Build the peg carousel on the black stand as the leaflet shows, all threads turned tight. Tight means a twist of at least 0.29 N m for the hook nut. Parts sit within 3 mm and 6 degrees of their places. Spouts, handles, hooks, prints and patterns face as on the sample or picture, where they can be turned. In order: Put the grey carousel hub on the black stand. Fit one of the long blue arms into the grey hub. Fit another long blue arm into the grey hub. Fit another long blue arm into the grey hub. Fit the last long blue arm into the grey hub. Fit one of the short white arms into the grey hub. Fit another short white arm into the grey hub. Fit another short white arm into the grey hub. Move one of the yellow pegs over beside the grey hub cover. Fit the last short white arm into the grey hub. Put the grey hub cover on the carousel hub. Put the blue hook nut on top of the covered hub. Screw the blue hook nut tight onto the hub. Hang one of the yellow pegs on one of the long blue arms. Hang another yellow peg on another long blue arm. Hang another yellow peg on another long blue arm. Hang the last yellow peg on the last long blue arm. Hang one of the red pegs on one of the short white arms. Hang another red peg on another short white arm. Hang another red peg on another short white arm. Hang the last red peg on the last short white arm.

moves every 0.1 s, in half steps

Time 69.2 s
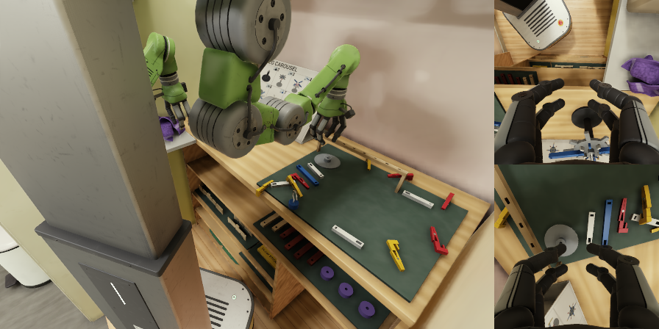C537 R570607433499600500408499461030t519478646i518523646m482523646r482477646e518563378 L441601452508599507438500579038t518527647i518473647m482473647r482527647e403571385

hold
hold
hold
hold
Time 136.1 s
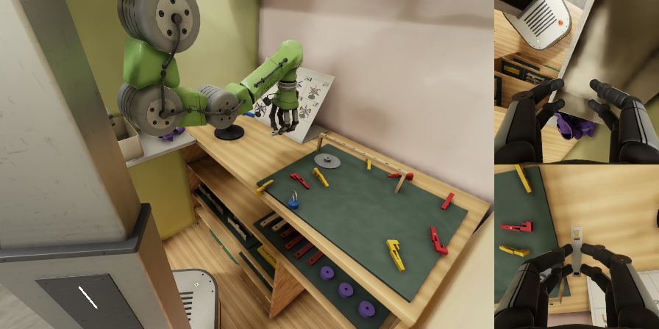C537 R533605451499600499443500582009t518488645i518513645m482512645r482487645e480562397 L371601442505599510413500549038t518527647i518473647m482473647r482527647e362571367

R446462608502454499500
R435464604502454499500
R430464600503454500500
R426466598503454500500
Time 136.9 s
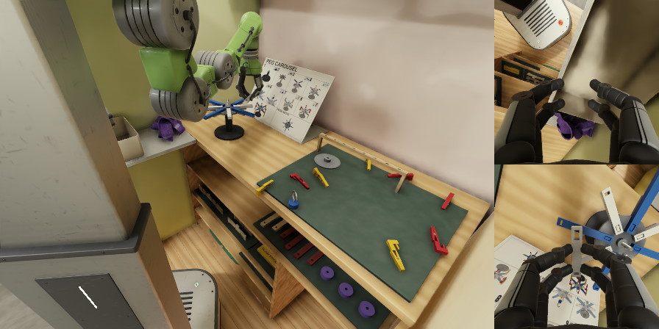C537 R502592496500600499404500527009t518488645i518513645m482512645r482487645e478547424 L371601442505599510413500549038t518527647i518473647m482473647r482527647e362572367

R421480595503456500500
R420488590503456500500r500529485
R420502580503460500500
R433520558503468500500
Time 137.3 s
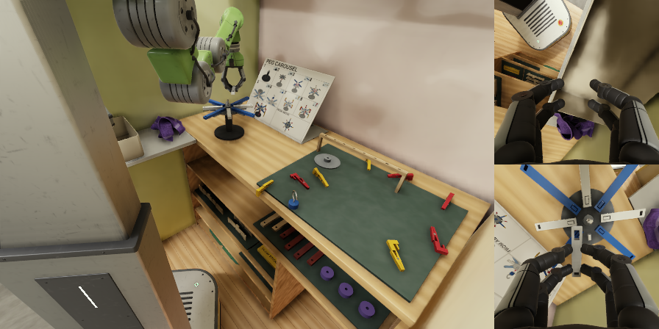C537 R485591515500600499400500496009t518488645i518513645m482512645r482487645e472541439 L371601443505599510413500549038t518527647i518473647m482473647r482527647e362572367

R449536536503478500500
R468540517503488500500
R484538502
R495530496
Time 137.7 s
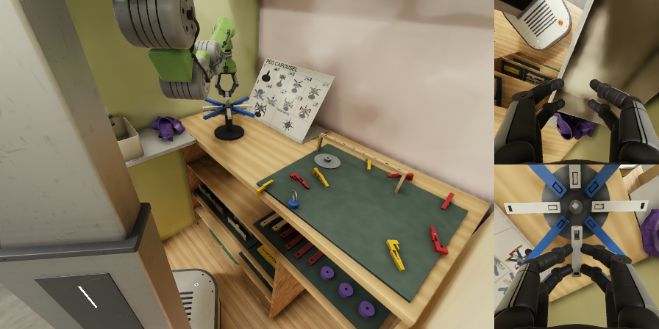C537 R478599519500600499401500488009t518488645i518513645m482512645r482487645e469544443 L371601442505599510413500549038t518527647i518473647m482473647r482527647e362572366

R498520497
R499510498
hold
hold
hold
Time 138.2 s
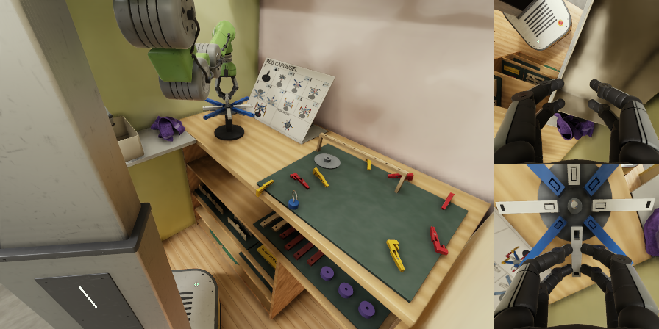C537 R478601519500600500401500488009t518488645i518513645m482512645r482487645e469545442 L371601442505599510413500549038t518527647i518473647m482473647r482527647e362572366

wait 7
R499496496
hold
hold
hold
hold
hold
hold
Rr500528486
hold
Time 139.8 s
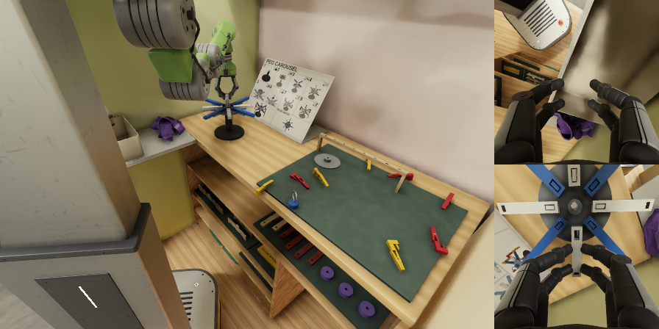C537 R478601518500600500401500489009t518488645i518513645m482512645r482487645e469546442 L371601442505599510413500549038t518527647i518473647m482473647r482527647e362572366

hold
R500504497498498501500
R500508497496496501500
R500510497497496500500
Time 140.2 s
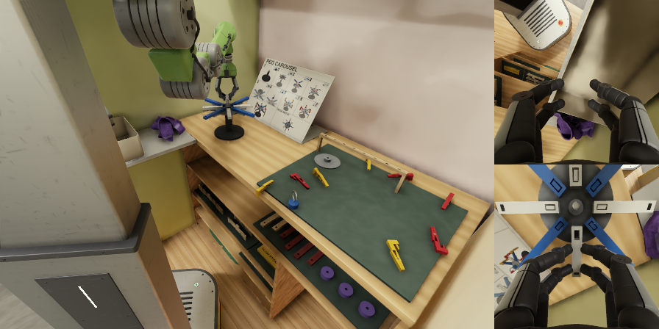C537 R479602518500600498401499487009t518488645i518513645m482512645r482487646e469545443 L371601442505599510413500549038t518527647i518473647m482473647r482527647e362572366

R500514497
R500512497i500470483m500471484
R500508497
hold
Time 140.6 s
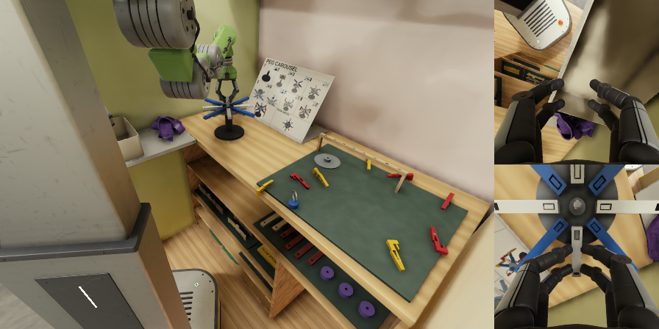C537 R479605518500600498401499486009t518488645i518513645m482512645r482487646e469546443 L371601442505599510413500549038t518527647i518473647m482473647r482527647e362572366

R498500497
hold
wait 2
Rt500516492i500476488m500478489r500521490
R500500497t500505498i500491497m500492497r500508498
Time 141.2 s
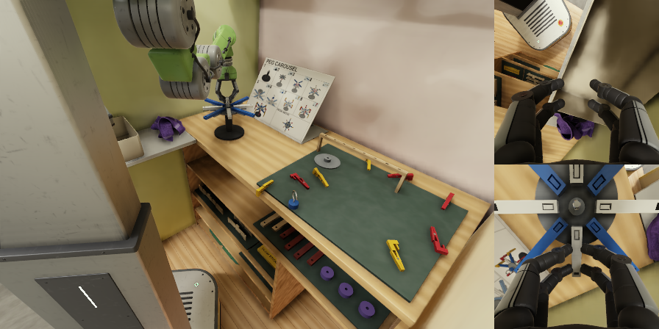C537 R479605518500600498401499486009t518488645i518513645m482512645r482487646e469546443 L371601442505599510413500549038t518527647i518473647m482473647r482527647e362572366

Rt500499500i500501500m500501500r500499500
Rt500499500m500501500r500499500
Rt500499500i500502500m500501500r500499500
R499496498t500498500i500502500m500501500r500498500
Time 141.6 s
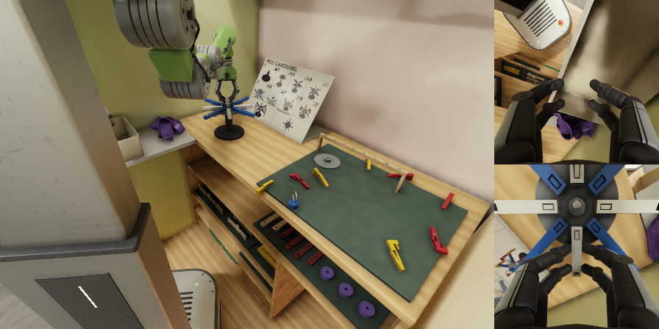C537 R479605518500600498401499486014t518486646i518516646m482514646r482485646e469547443 L371601442505599510413500549038t518527647i518473647m482473647r482527647e362572366

R500480497t500494500i500506500m500506500r500494500
R505460494t500487500i500512500m500514500r500487500
R524444485500498500500t500483501i500517501m500518501r500483501
R546438471500494500500t500482501i500518501m500519501r500482501
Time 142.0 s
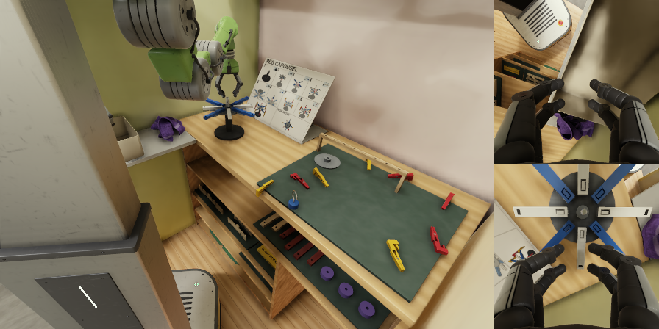C537 R482596516500600498401500485041t518471646i518528646m482528646r482472647e470544442 L371601442505599510413500549038t518527647i518473647m482473647r482527647e362572366

R569450453500482500500r500488500
R592470436500468500500
R599494423500452500500
R598512414500438500500
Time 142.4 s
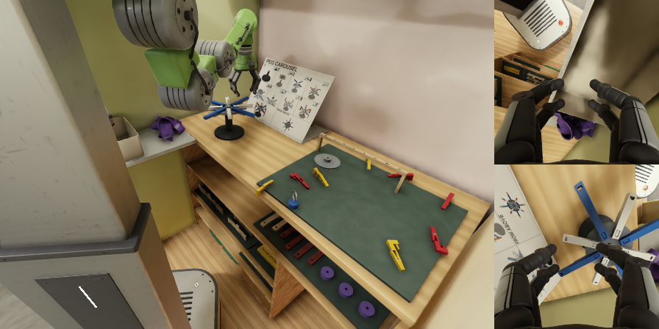C537 R502591502500600500409500458059t518462647i518538647m482537647r482463647e477542432 L371601442505599510413500549038t518527647i518473647m482473647r482527647e362572366

R594524412499430498500r500499500
R593528410499428498500
R593530410499428498500e526520448
R591528411499430498500e527522452
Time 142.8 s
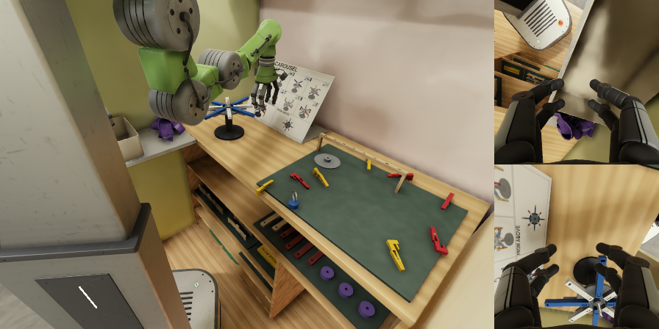C537 R522598483500600500444500417059t518462647i518538647m482538647r482462647e483545419 L371601442505599510413500549038t518527647i518473647m482473647r482527647e362572367

R592528413499430498500e527520457
R591530411500430500500e528516461
R591532411500428500500e530514463
R591530411499428498500e532514469
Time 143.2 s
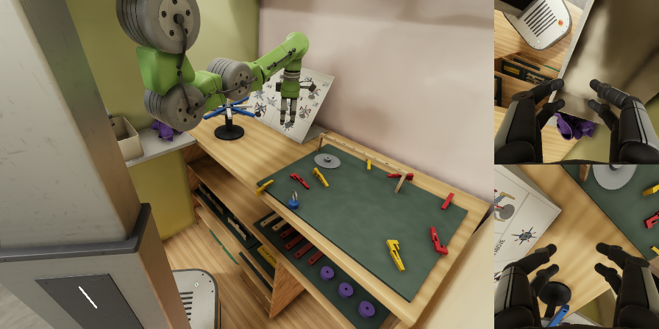C537 R543605464500600500494500400059t518462647i518538647m482538647r482462647e489549409 L371601442505599510413500549038t518527647i518473647m482473647r482527647e362572367

R589534413499430498500
R591536414500430500500
R590540417500430500500e544508479
R587544422500436497500
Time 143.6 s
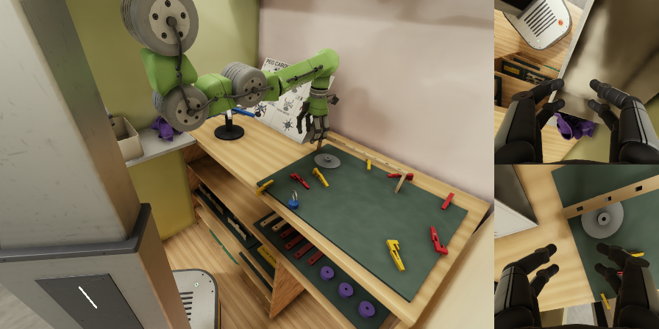C537 R563614446499600500545501411059t518462647i518538647m482538647r482462647e498551404 L371601442505599510413500549038t518527647i518473647m482473647r482527647e362572367

R575548436500450497500
R559550453499466498500
R538544471499482498500
R519536486
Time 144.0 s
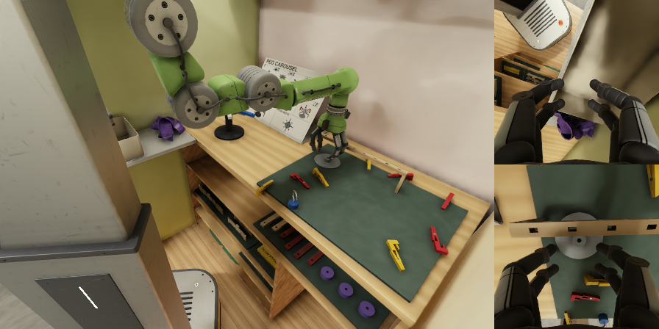C537 R575624437499600500563500422059t518462647i518538647m482538647r482462647e507552402 L371601442505599510413500549038t518527647i518473647m482473647r482527647e362572367

R506526495
R500516497
R499508498502500499500
hold
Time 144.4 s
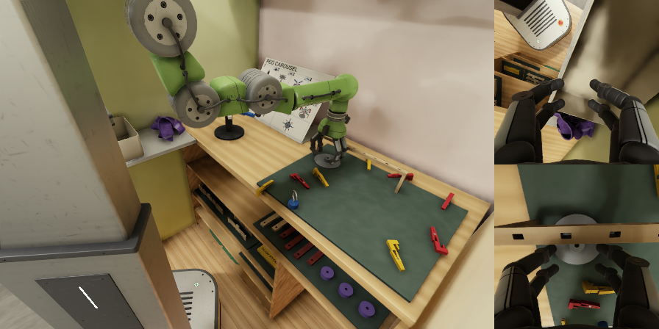C537 R576628437499600500563501423059t518462647i518538647m482538647r482462647e508554402 L371601442505599510413500549038t518527647i518473647m482473647r482527647e362572367

hold
hold
hold
R498510497t500506500i500494500m500494500r500506500
R498520497499500498500t500511500i500489500m500489500r500511500
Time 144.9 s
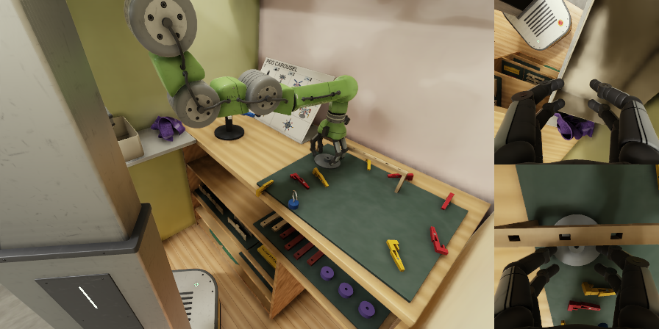C537 R576630436500600500563500422055t518465647i518536647m482535647r482464647e508555402 L371601442505599510413500549038t518527647i518473647m482473647r482527647e362572367

R498520497t500512500i500488500m500488500r500512500
R499516498t500512500i500488500m500488500r500512500
R499510498t500511500i500488500m500488500r500512500
Rt500509497i500487496m500487496r500513496
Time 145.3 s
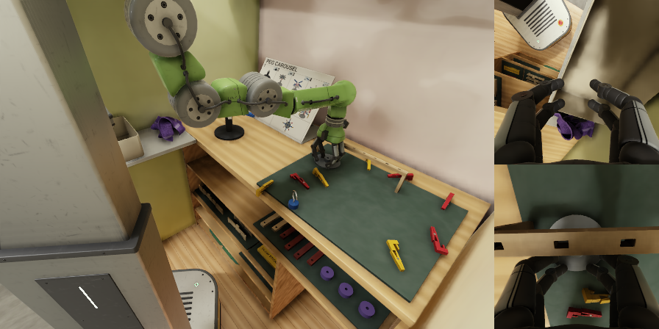C537 R576633436500600500563500423026t518480647i518522647m482521647r482478647e508556402 L371601442505599510413500549038t518527647i518473647m482473647r482527647e362572367

Rt500522491i500469487m500469487r500531487
Rt500532482i500457473m500457473r500542474
Rt500529485i500461477m500467480r500533480
Rt500526487i500465481m500479488r500521488
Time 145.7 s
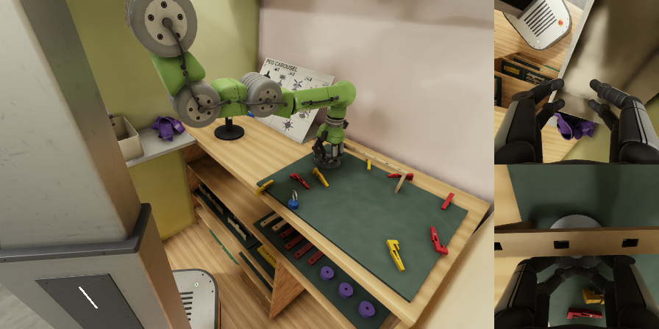C537 R576633436500600500563500423018t518483645i518517645m482504640r482495640e508557402 L371601442505599510413500549038t518527647i518473647m482473647r482527647e362572367

Rt500521491i500470486m500485493r500516493
Rt500518493i500474489m500488495r500512496
Rt500516494i500477491m500491497r500509497
Rt500513496i500481493m500494498r500505498
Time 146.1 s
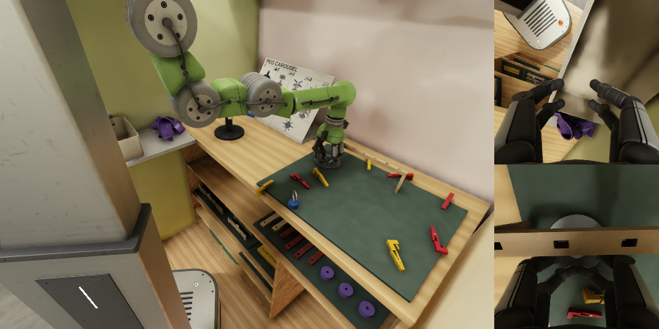C537 R576633436500600500563500423018t518483646i518518646m482506642r482494642e508557402 L371601442505599510413500549038t518527647i518473647m482473647r482527647e362572367

R496496495t500508497i500487496m500501500r500499500
R486484488t500506498i500491497m500503501r500496501
R472468479t500504498i500493498m500506502r500494502
R457448473t500503499i500495499m500506503r500493503
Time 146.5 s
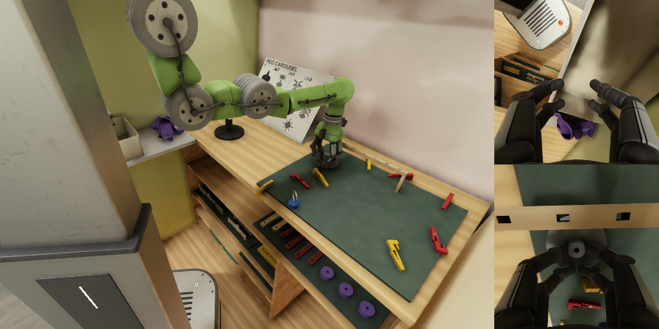C537 R572628434500600500563500423020t518482646i518518646m482509643r482490643e504557400 L371601442505599510413500549038t518527647i518473647m482473647r482527647e362572367

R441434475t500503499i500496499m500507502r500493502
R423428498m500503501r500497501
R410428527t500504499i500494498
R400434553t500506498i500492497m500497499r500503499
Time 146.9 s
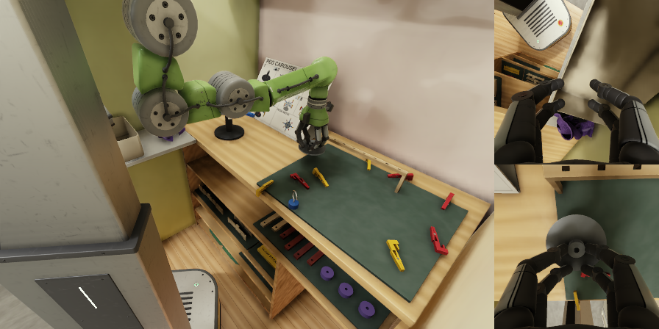C537 R555613435501600500563499422021t518482646i518519646m482514645r482486645e490554395 L371601442505599510413500549038t518527647i518473647m482473647r482527647e362572367

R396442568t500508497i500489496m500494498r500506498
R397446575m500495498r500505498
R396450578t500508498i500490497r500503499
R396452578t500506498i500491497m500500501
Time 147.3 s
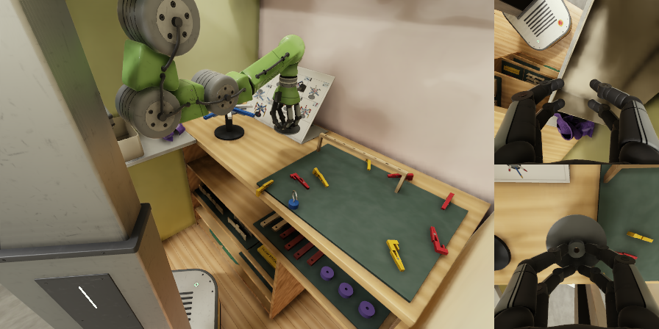C537 R533602452501600499563499423020t518482646i518518646m482509643r482490643e480553397 L371601442505599510413500549038t518527647i518473647m482473647r482527647e362572367

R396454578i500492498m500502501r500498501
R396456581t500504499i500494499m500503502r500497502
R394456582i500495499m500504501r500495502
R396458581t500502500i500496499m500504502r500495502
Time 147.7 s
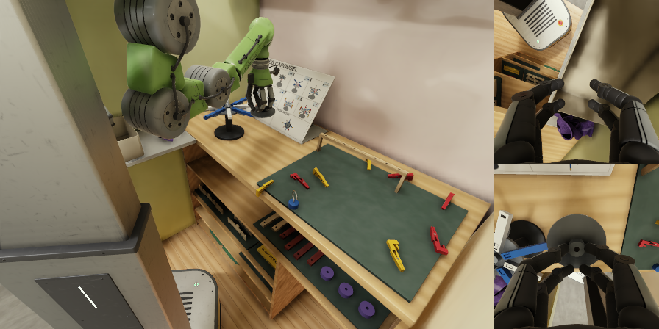C537 R510593470501600499563499422021t518482647i518519647m482512645r482487645e475552404 L371601442505599510413500549038t518527647i518473647m482473647r482527647e362572367

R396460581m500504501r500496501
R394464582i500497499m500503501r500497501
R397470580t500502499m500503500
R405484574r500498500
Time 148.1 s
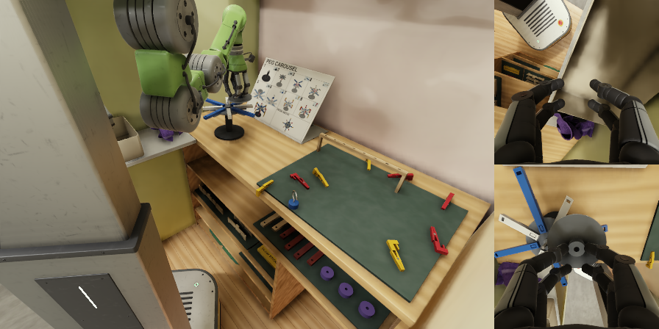C537 R488586488501600499563499423022t518482647i518519647m482516646r482484646e471547416 L371601442505599510413500549038t518527647i518473647m482473647r482527647e362572367

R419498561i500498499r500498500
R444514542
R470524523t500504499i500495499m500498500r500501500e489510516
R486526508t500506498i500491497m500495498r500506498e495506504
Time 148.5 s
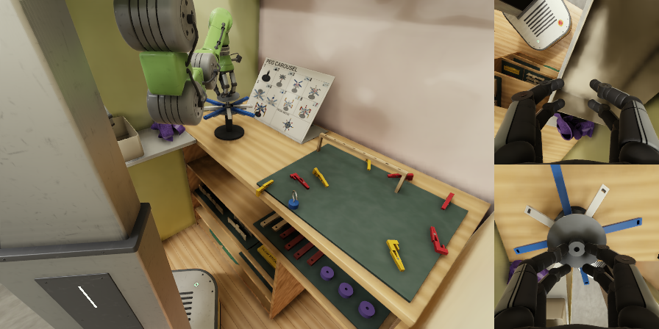C537 R477590496500600499563499423021t518482647i518519647m482516646r482483646e467548423 L371601443505599510413500549038t518527647i518473647m482473647r482527647e362572367

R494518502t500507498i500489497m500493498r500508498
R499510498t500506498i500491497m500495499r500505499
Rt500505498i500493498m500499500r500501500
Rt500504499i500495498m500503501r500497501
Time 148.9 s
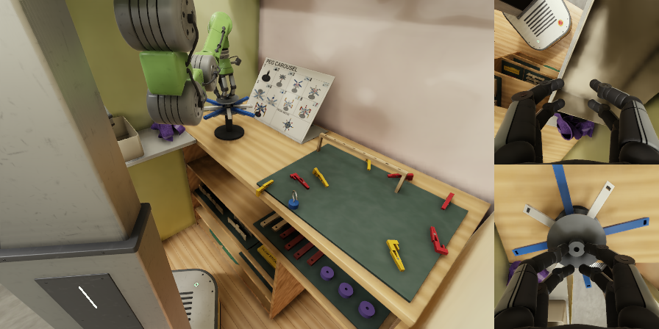C537 R477592497500600499563499423020t518482647i518519647m482511644r482489644e467549423 L371601442505599510413500549038t518527647i518473647m482473647r482527647e362572367

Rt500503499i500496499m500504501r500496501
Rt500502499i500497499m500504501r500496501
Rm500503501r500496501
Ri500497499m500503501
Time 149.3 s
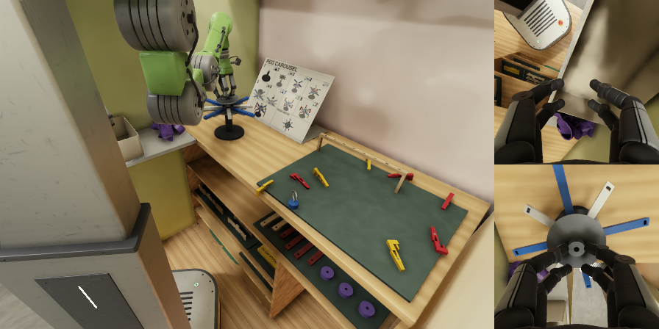C537 R477592497500600499563500423021t518482647i518519647m482515645r482484646e467549423 L371601442505599510413500549038t518527647i518473647m482473647r482527647e362572367

Rm500501501
Rt500504499i500494498m500498499r500502499
Rt500506498i500492497m500495498r500505498
hold
Rr500503499
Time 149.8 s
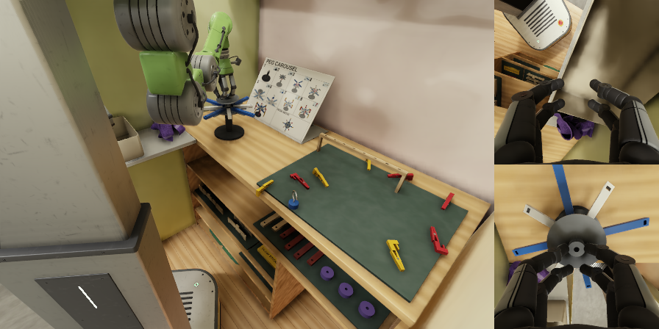C537 R477592497500600499563500423020t518482647i518519646m482512644r482488644e467549423 L371601442505599510413500549038t518527647i518473647m482473647r482527647e362572367

Ri500493498m500499500r500501500
Rt500504499i500494498m500501501r500499501
Rm500502501
Ri500495499m500502501r500498501
Rt500503499i500496499m500503501r500498501
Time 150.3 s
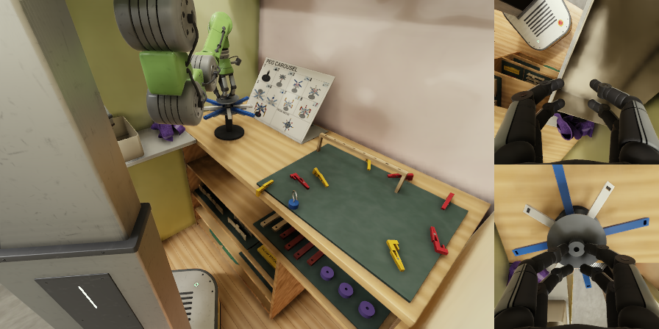C537 R477592497500600499563500423021t518482647i518519646m482513645r482487645e467549423 L371601442505599510413500549038t518527647i518473647m482473647r482527647e362572367

Ri500497499m500503501r500497501
Rt500502499
Ri500497499m500502500
Rm500502500r500498500
Rt500503499i500495499m500499500r500501500
R502496499496500505500t500505499i500492498m500496499r500504499
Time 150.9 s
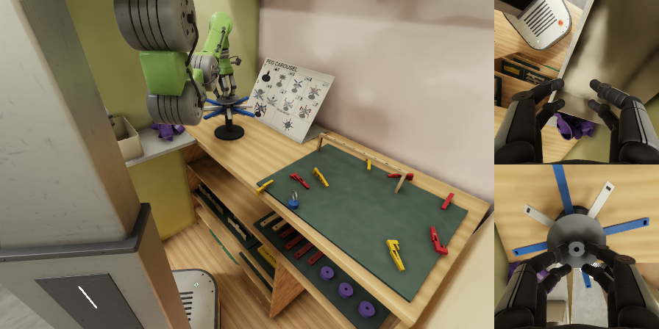C537 R477592497500600499563500423021t518482647i518519647m482516646r482483646e467549423 L371601442505599510413500549038t518527647i518473647m482473647r482527647e362572367

R503492500493500510500t500507498i500490497m500493498r500507498
R504492502493502510500m500495498r500505498
R503498500t500505498i500493497m500499499r500501499
R500502497500500503500t500504499i500495498m500503501r500497501
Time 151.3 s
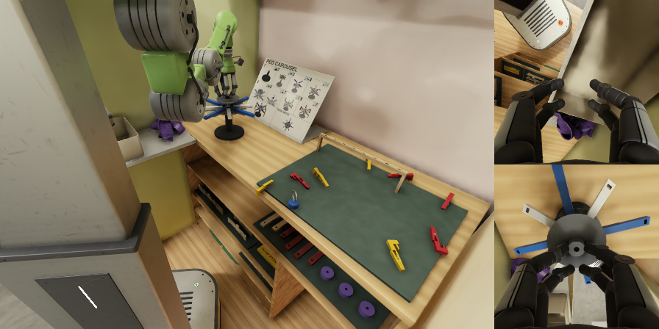C537 R478592497494600495563500422020t518482647i518518647m482510644r482489644e469546426 L371601442505599510413500549038t518527647i518473647m482473647r482527647e362572367

R499504496t500503499i500496499m500504502r500496502
R498508497m500504501r500496501
R499512498t500502499i500497499m500503501r500497501
R499516498
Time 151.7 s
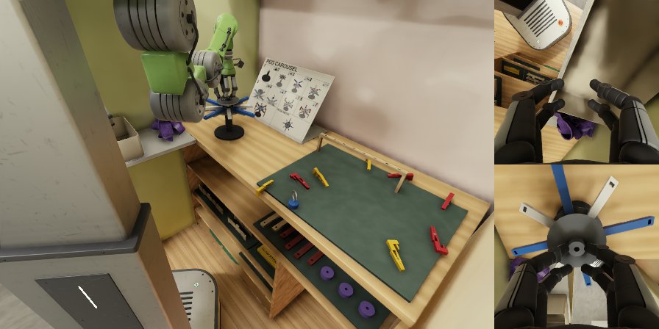C537 R477594497493600495563500422021t518482647i518519647m482515645r482485645e469548426 L371601442505599510413500549038t518527647i518473647m482473647r482527647e362572367

R500518497i500497499m500502501r500498501
R499516498m500501500r500499500
R499512498t500504499i500495499m500499500r500501500
R499510498i500494498m500498499r500502499
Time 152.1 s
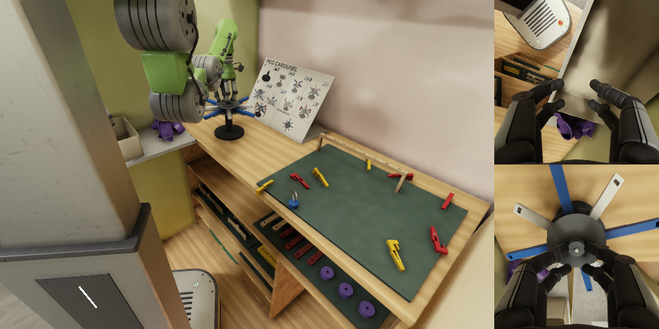C537 R478598497493600495563500422021t518482647i518519647m482516646r482484646e469550426 L371601442505599510413500549038t518527647i518473647m482473647r482527647e362572367

R500506497t500505499i500493498m500497499r500503499
R500502497t500504499i500494498m500498499r500501499
Rt500503499i500495499m500500501
Ri500496499m500502501r500498501
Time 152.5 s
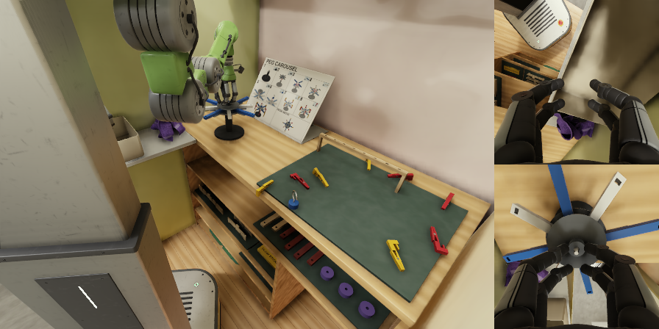C537 R478599497493600495563500422021t518482647i518519647m482514645r482486645e469551426 L371601442505599510413500549038t518527647i518473647m482473647r482527647e362572367

Rt500502499i500497499
R498500497i500498499
Rt500501500i500499500m500499500r500500499
R499500498t500499500i500501500m500499500r500501499
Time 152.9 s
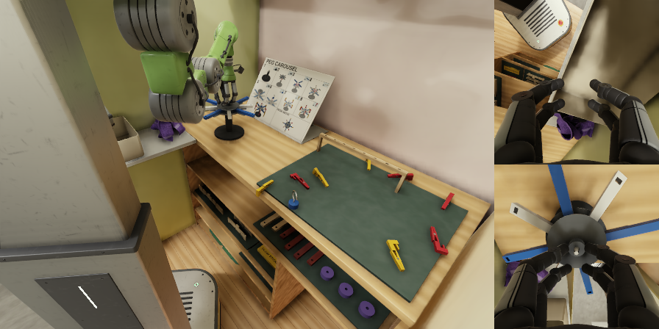C537 R477599497493600495563500422022t518482647i518520647m482515646r482484646e469551425 L371601442505599510413500549038t518527647i518473647m482473647r482527647e362572367

Ri500501500m500501500r500500499
Rt500498500i500502500m500502500r500498500
Rt500497500i500502500m500503500r500497500
R500496497t500494500i500505500m500507500r500493501
R500478497t500494500i500505500m500509500r500492501
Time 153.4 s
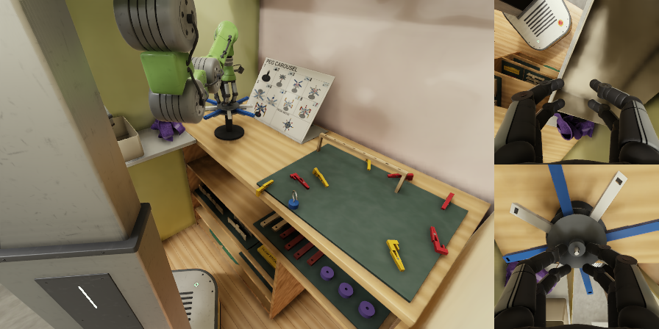C537 R478599497493600495563500422028t518478647i518522647m482518646r482482645e469551426 L371601442505599510413500549038t518527647i518473647m482473647r482527647e362572367

R502460493r500493501
R517452482r500495501
R537452470500504500500m500503501
R564464449500516500500
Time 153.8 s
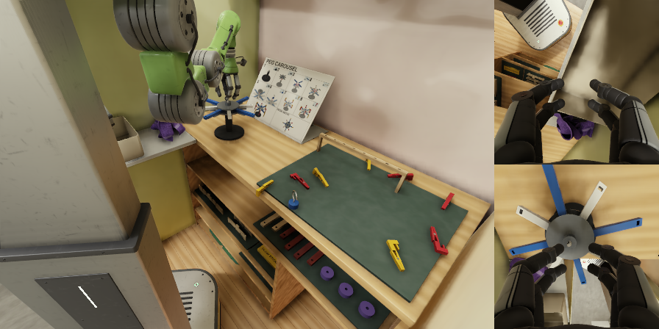C537 R482590494493600496562501422036t518474647i518526647m482525646r482475646e470546423 L371601442505599510413500549038t518527647i518473647m482473647r482527647e362572367

R585480431499530498500r500499500
R598496421499548498500
R601506419499560498500
R600512417499568498500
